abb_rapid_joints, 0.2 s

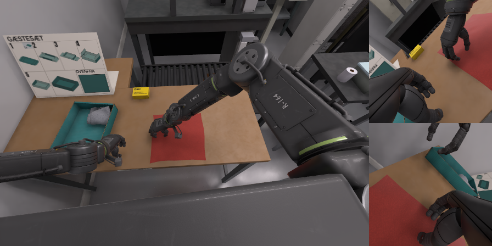R joints 84 2 -141 81 -22 2 111, 435 70 821, 0 1 -100, 11 99 1, 31, tips 13 18 104, 17 61 105, 4 62 105, -10 61 102, -23 63 92. L joints 74 69 -122 136 11 -57 88, 352 215 900, -6 1 -100, -98 17 6, 30, tips 13 -19 104, 17 -60 106, 3 -61 106, -10 -61 102, -24 -63 92. Torso joints 818. Base. Head -7 60. Camera 120 -6 1471, 49 -6 -87, -12 -99 0
T_ROB_R: MoveAbsJ [84.3,2.4,-141.1,80.7,-21.8,2.4,111.4], vmax, fine, tool0;
T_ROB_R: g_MoveTo 31.0;
T_ROB_R: Set_thumb [12.9,17.7,104.4];
T_ROB_R: Set_index [17.5,60.9,105.3];
T_ROB_R: Set_middle [3.7,61.7,104.9];
T_ROB_R: Set_ring [-10.4,61.0,101.9];
T_ROB_R: Set_little [-23.2,63.1,92.0];
T_ROB_L: MoveAbsJ [74.2,68.5,-122.0,135.9,11.4,-57.3,87.7], vmax, fine, tool0;
T_ROB_L: g_MoveTo 29.8;
T_ROB_L: Set_thumb [12.6,-18.5,104.4];
T_ROB_L: Set_index [17.2,-60.5,105.5];
T_ROB_L: Set_middle [3.4,-61.4,105.6];
T_ROB_L: Set_ring [-10.3,-61.5,102.2];
T_ROB_L: Set_little [-23.5,-63.4,91.8];
Set_torso [818.3];
Set_base [0.0,0.0,0.0];
Set_head [-6.8,60.2];

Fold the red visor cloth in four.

T_ROB_R: MoveAbsJ [91.7,2.8,-146.7,92.8,-14.8,-10.2,117.3], vmax, fine, tool0;
T_ROB_R: g_MoveTo 17.7;
T_ROB_R: Set_thumb [12.9,18.7,104.4];
T_ROB_R: Set_index [17.5,59.9,105.3];
T_ROB_R: Set_middle [3.7,60.8,104.9];
T_ROB_R: Set_ring [-10.4,61.0,102.9];
T_ROB_R: Set_little [-23.2,62.1,92.0];
T_ROB_L: MoveAbsJ [71.7,63.1,-121.4,135.3,9.1,-61.5,92.3], vmax, fine, tool0;
T_ROB_L: g_MoveTo 30.9;
T_ROB_L: Set_thumb [12.2,-17.3,104.6];
T_ROB_L: Set_index [17.2,-60.6,105.7];
T_ROB_L: Set_middle [3.4,-61.8,105.8];
T_ROB_L: Set_ring [-10.3,-61.3,102.2];
T_ROB_L: Set_little [-23.5,-63.2,91.8];
Set_base [0.0,-0.2,0.0];
